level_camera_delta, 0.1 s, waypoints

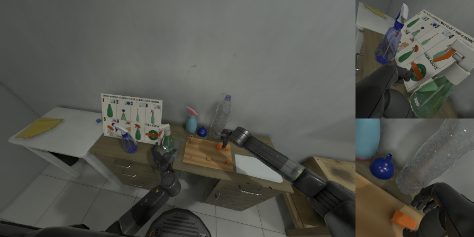R 274 610 414, 0 100 0, 22 0 98, 44, tips 15 17 124, 21 76 125, 4 77 126, -13 77 122, -27 79 109. L -69 588 368, 29 37 88, 95 0 -31, 96, tips 15 12 123, 21 -106 124, 4 -106 126, -13 -107 122, -28 -104 102. Base. Head 7 44. Camera 688, 0 70 72, 100 0 0

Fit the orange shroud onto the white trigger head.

R500517502500500500490t501508499i500496499m500497499r500497500l500497500 L500500499499500500500t501499501i500500500m500499500r500501500l500500501 B500499500 E499499
